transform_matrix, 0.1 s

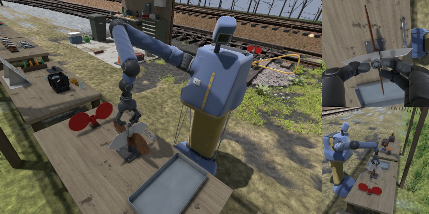R 726 -159 263, 0 0 -100, -96 27 0, 23, tips 0 -23 158, 15 22 160, -15 22 160. Base. Camera 1203 503 945, -63 -54 -56, -68 73 6
matrix: -0.266 -0.964 0.004 0.726 -0.964 0.266 0.001 -0.159 -0.002 -0.004 -1.000 0.263; gripper: 0.023; thumb: 0.000 -0.023 0.158; index: 0.015 0.022 0.160; middle: -0.015 0.022 0.160
base: 0.000 0.000 0.000

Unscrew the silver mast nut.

matrix: -0.653 -0.757 0.003 0.726 -0.757 0.653 -0.001 -0.159 -0.001 -0.003 -1.000 0.264
